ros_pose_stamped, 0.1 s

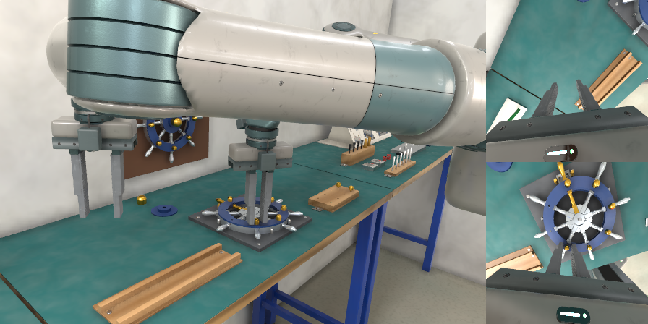R 456 216 826, 0 0 -100, -47 -89 0, 20. L 575 514 892, 0 0 -100, -67 -74 0, 48. Base. Camera -37 809 1186, 65 -71 -29, -73 -68 4
right_pose: {position: {x: 0.4558, y: 0.2161, z: 0.8263}, orientation: {x: 0.971, y: -0.240, z: 0.000, w: 0.001}}
right_gripper: {position: 0.0197}
left_pose: {position: {x: 0.5749, y: 0.5138, z: 0.8924}, orientation: {x: -0.933, y: 0.360, z: -0.002, w: 0.001}}
left_gripper: {position: 0.0480}
base: {forward: 0.0000, left: 0.0000, turn_left: 0.000}

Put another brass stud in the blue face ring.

right_pose: {position: {x: 0.4555, y: 0.2100, z: 0.8436}, orientation: {x: 0.971, y: -0.240, z: 0.000, w: 0.000}}
right_gripper: {position: 0.0267}
left_pose: {position: {x: 0.5749, y: 0.5136, z: 0.8926}, orientation: {x: -0.933, y: 0.360, z: -0.002, w: 0.001}}
base: {forward: -0.0002, left: -0.0001, turn_left: 0.000}
